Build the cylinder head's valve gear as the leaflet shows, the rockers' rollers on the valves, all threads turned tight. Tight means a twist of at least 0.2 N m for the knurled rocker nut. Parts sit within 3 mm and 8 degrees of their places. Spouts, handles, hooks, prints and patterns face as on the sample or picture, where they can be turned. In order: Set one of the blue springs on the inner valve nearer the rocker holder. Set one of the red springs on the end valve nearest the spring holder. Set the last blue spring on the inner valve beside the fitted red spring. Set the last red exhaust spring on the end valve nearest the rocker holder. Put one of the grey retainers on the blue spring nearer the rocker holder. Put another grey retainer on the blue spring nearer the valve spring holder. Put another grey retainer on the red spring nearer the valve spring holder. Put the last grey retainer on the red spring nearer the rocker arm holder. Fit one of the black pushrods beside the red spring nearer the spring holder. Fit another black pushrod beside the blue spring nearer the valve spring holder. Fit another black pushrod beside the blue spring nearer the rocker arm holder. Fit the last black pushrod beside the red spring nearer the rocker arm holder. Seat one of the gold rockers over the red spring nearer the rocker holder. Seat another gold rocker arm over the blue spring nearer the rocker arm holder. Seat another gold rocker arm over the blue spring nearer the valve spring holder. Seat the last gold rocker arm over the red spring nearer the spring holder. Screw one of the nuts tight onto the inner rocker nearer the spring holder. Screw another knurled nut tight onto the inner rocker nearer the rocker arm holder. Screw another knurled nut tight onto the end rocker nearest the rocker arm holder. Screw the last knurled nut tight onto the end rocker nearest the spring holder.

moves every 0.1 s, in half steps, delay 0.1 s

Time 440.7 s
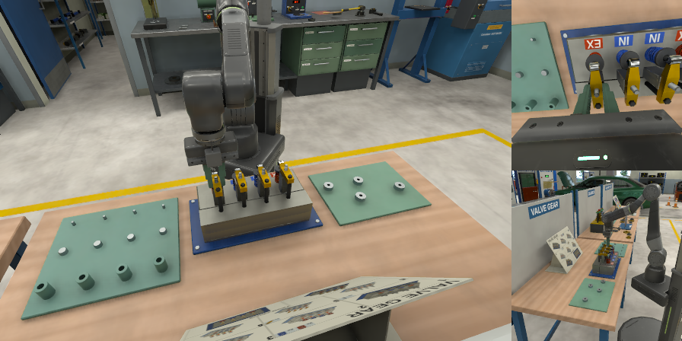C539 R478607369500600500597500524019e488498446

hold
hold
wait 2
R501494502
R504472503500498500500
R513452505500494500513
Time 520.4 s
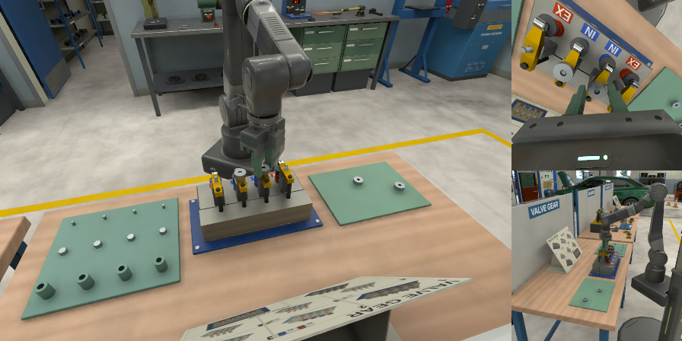C539 R507602376501600500553500585037e492497454

R498498501500378500500
R498498501500380500500
R498500501500380500500
R499500503498378501500
R499500503500378500500
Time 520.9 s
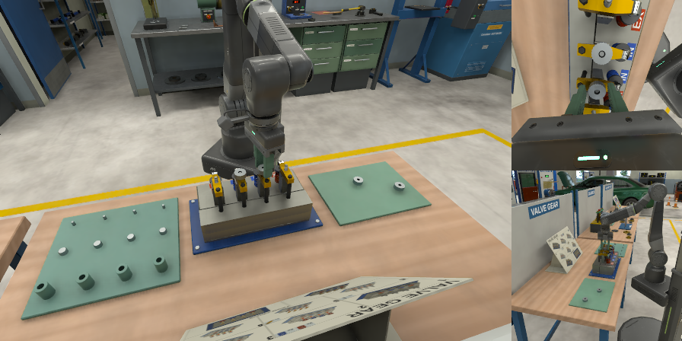C539 R507602376500600501447500585037e492497454

R498498501500378500500
R500500500500380500500
R500500500499386498463
R498500501500414500500
R498498501500448500500
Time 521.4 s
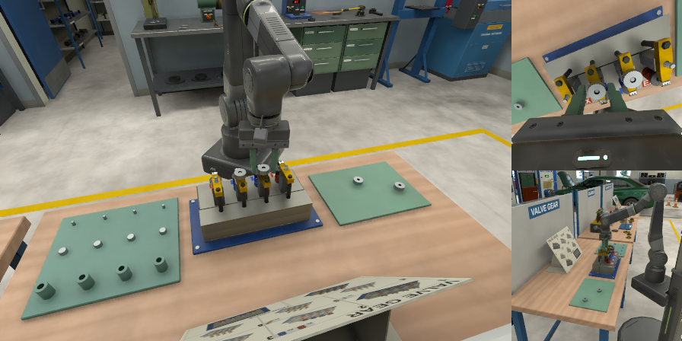C539 R507602376500600500400500494037e492497454

R499500503500476500500
hold
hold
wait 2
R498500501500548500500
R498500501500596500500
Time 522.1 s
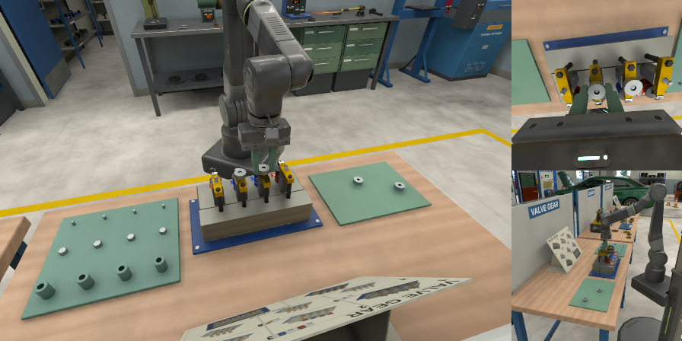C539 R507602376500600500402500478028e492497454

R498500501500614500500
R498500501500614500500
R498500501500616500500
R498500501500616500500
R498500501500616500500
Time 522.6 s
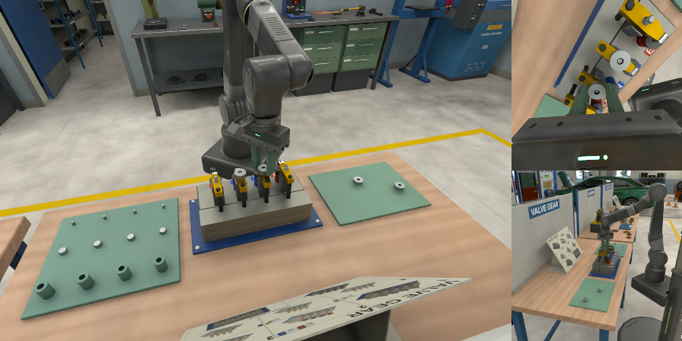C539 R507602376500600500420500560028e492497454

R500500500500616500500
R500500500500616500500
R500500500500616500500
R500498500500616500500
R500498500500616500500
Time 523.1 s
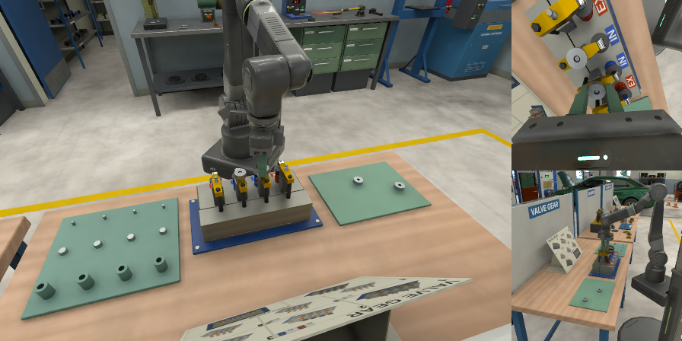C539 R507603376500600500526500597028e492497454

R500498500500616500500
R500498500500616500500
R500498500500616500500
R499498498500618500500
R499498498500618500500
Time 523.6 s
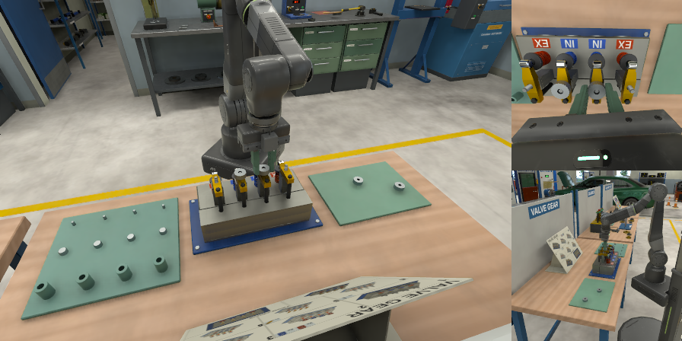C539 R507603376500600500597500524028e492497454

R497498499500616500500
R497498499500616500500
R497498499500616500500
R497498499500616500500
R497498499500616500500
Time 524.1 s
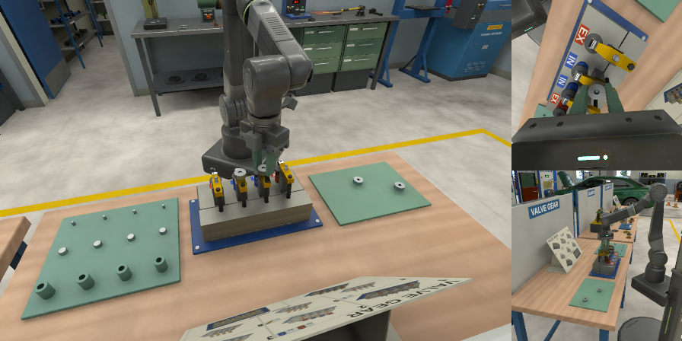C539 R507603376500600500567500426028e492497454

R498498501500616500500
R498498501500616500500
R498498501500616500500
R498498501500610500510
R498498501500582500509
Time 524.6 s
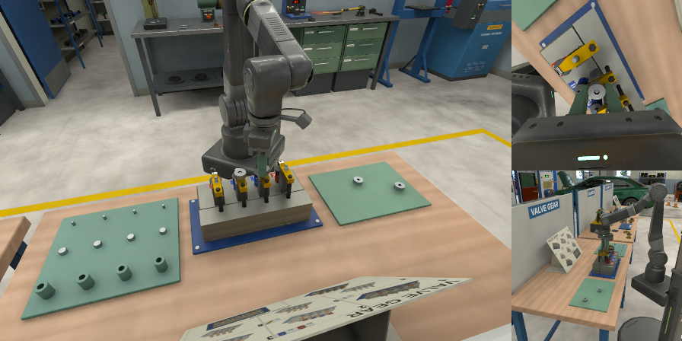C539 R507603376500600500467500406028e492497454

R498498501500552500500
R498498501500524500500
hold
hold
R498498501500500500500
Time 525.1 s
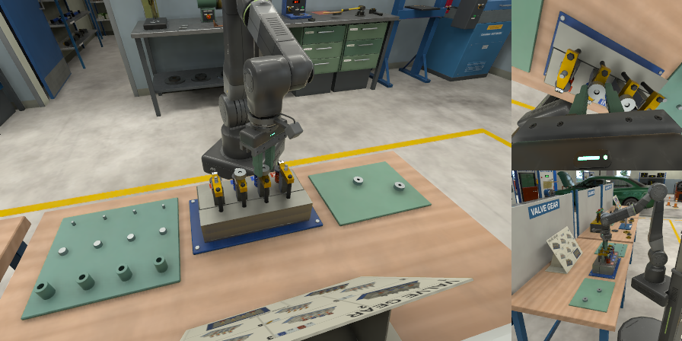C539 R507603376500600500430500429028e492497454

hold
hold
R498498501500456500500
R498498501500412500500
R499500503500396500500
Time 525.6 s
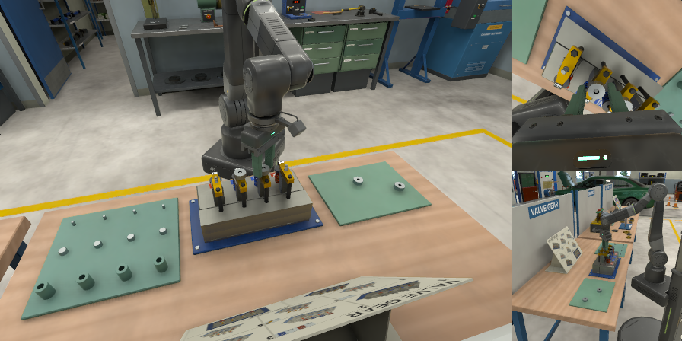C539 R507602376500600500447500415037e492497454

R499500503500394500500
R498500501500394500500
R498498501500394500500
R500498500500394500500
R500500500500394500500
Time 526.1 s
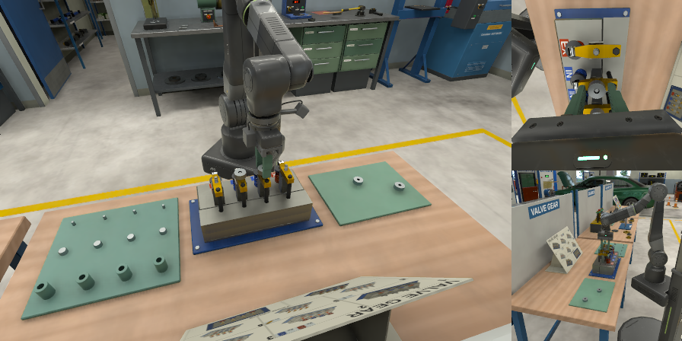C539 R507602376500600500540500409037e492497454

R498500501500394500500
R499500503500394500500
R499498503500394500500
R498498501500400500463
R498500501500424500500
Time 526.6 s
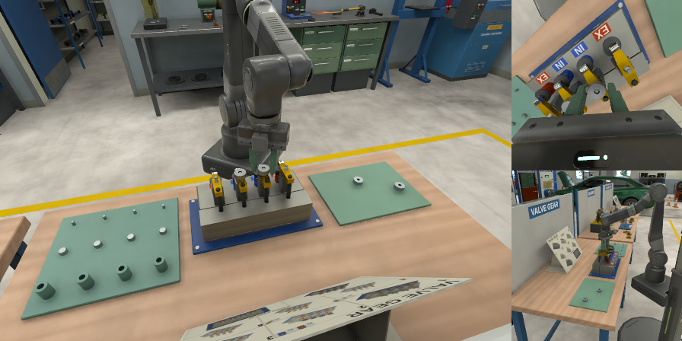C539 R507602376500600500598500482037e492497455

R500500500500452500500
R500500500501476502500
hold
hold
hold
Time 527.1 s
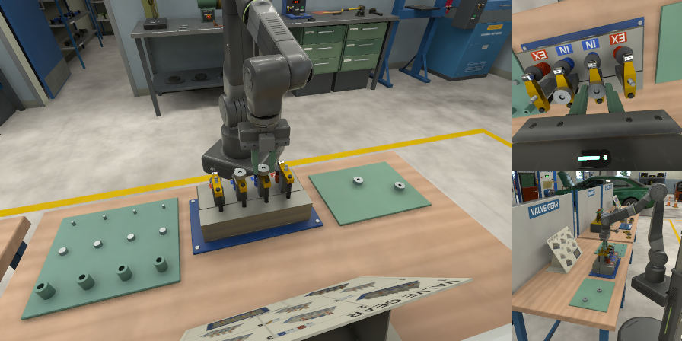C539 R507602376500600500599500514029e492497454

hold
R498500501500544500500
R498500501500586500500
R498500501500602500500
R498498501500604500500
R498498501500604500500
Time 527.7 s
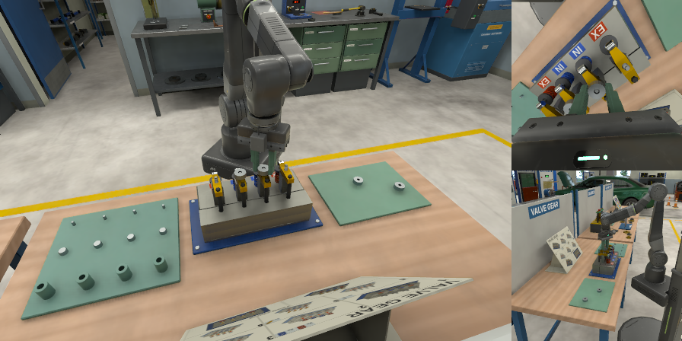C539 R507603376500600500590500456029e492497454

R498498501500604500500
R498498501500604500500
R498498501500600500500
R498498501500578500500
R500498500500552500500
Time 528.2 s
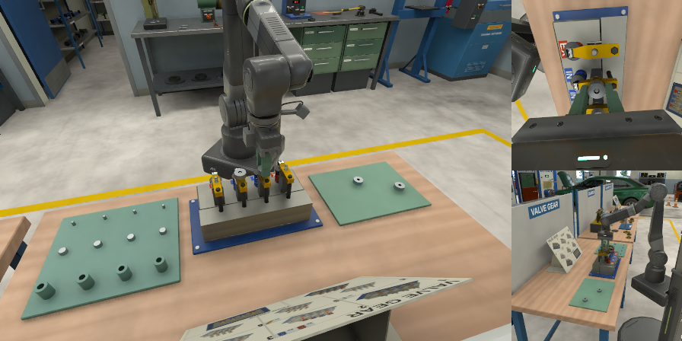C539 R507602376500600500521500402028e492497454

R500498500500530500500
hold
hold
R498500501500506500510
hold
hold
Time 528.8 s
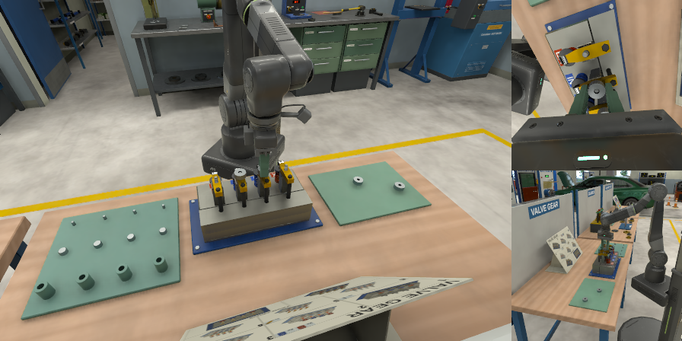C539 R507602376500600500505500400028e492497454

hold
R501496502500502500500
R511480504500494500500
R528464507500484500500
R562470515500462500500
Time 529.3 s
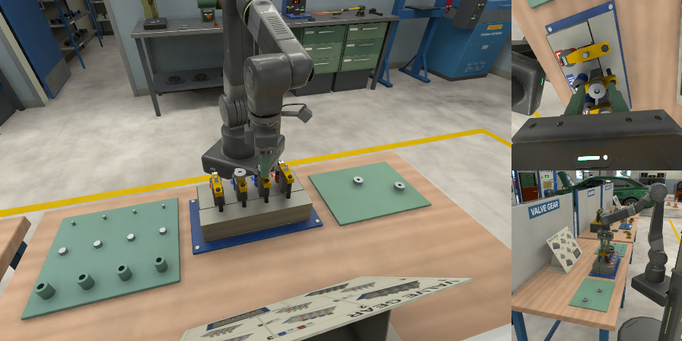C539 R508601376500600500505500400038e492496455

R595488519500444500503
R615506523500432500500
R620518525500428500500
R621530527501428497500
R618540526501428497500
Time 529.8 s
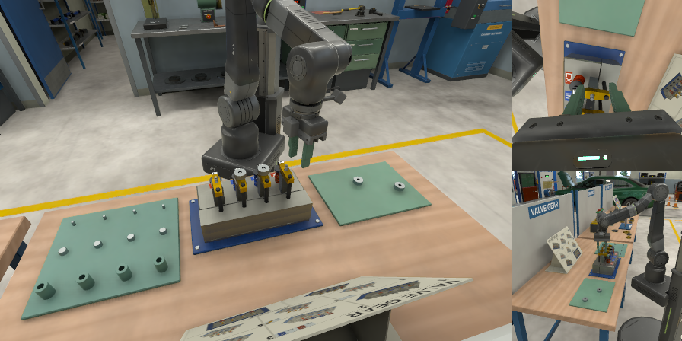C539 R532599381499600500553500415041e497497455

R617546524499428498500
R617546524500430500500
R617546524502430499500
R617546524501430497500
R616546525501430497500
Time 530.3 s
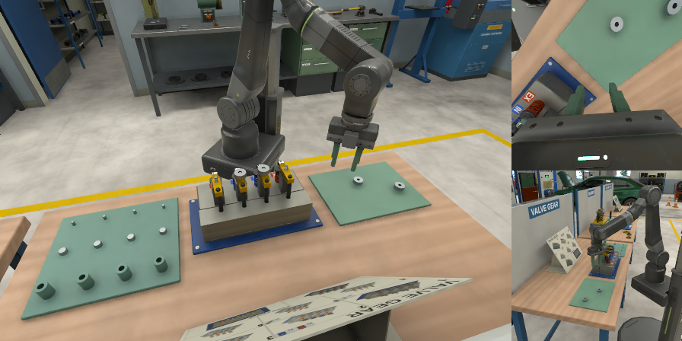C539 R564610388499600500594501465041e514501447

R616546525499428498500
R617546524499428498500
R616544525502430499500
R610544523502434499500
R601542521499438498500
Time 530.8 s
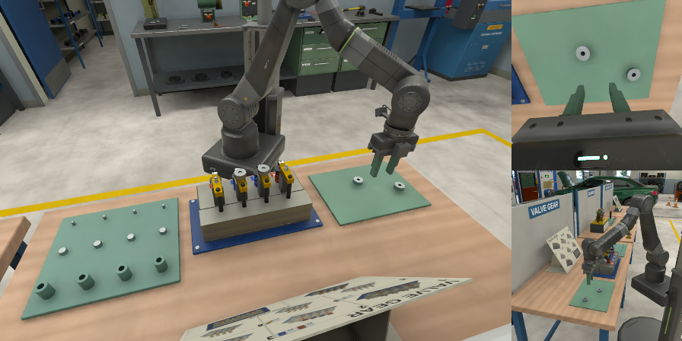C539 R596622394499600500596501530041e537512443

R574538516499454498500
R546534509501472497500
R519520502501488497500
R504506500
R498498501500500500500
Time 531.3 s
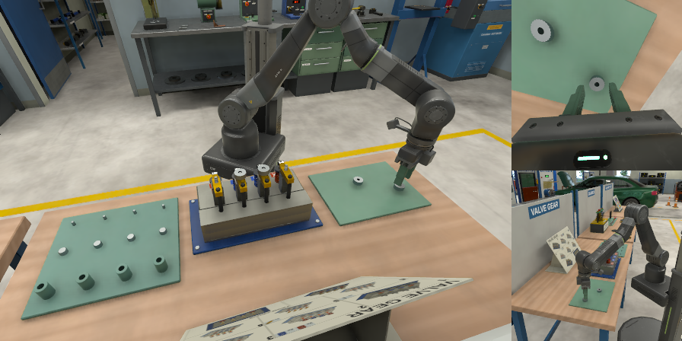C539 R614632398500600500579500562041e550521442

hold
hold
R497516499
R497532499
R497536499
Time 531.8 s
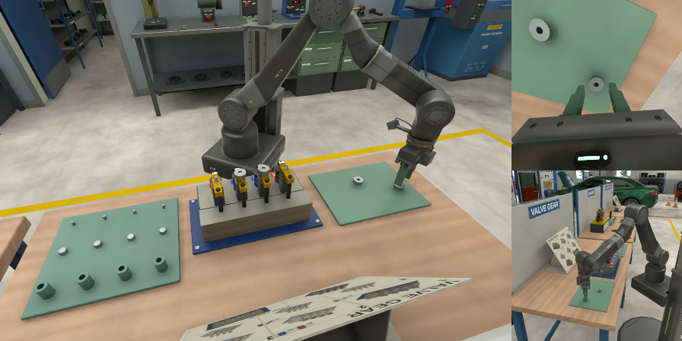C539 R614633398500600500579500562041e551521442

R498526501
R498512501
hold
R497498499
R497498499500500500484
hold
